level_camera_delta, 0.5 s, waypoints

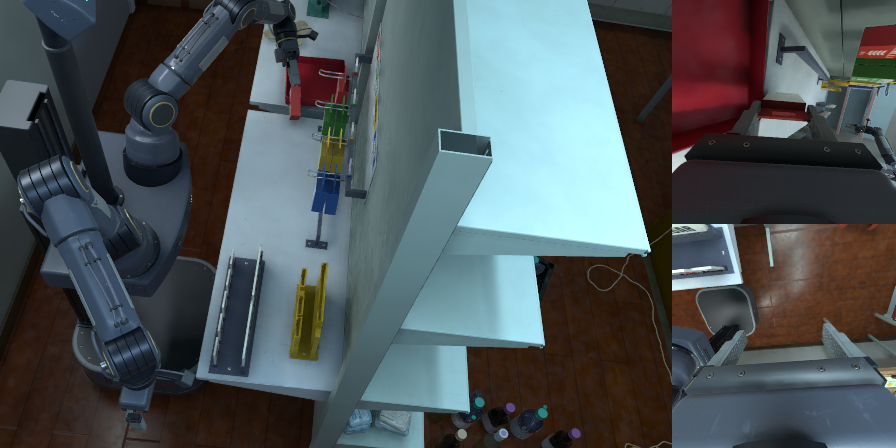R -209 1213 362, 0 100 0, -7 0 -100, 110. L 53 1353 1381, 26 50 -83, 4 -86 -50, 65. Base. Camera 1436, 11 83 54, 99 -13 0

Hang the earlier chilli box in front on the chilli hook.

R500500500 L500463497507501500499 B500500500
